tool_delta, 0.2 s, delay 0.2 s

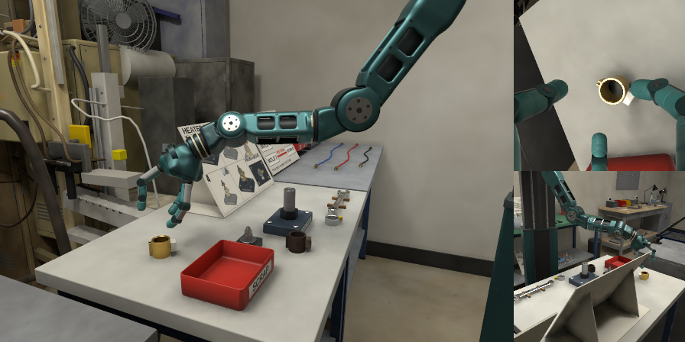R -210 263 696, -41 91 -9, 89 42 19, 73, tips 0 -45 152, 39 22 153, -39 22 152. Base. Camera 369, 0 24 97, 100 0 0

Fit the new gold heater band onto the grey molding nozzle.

R501508518500500500501t500500500i500500500m500500500 B500500500
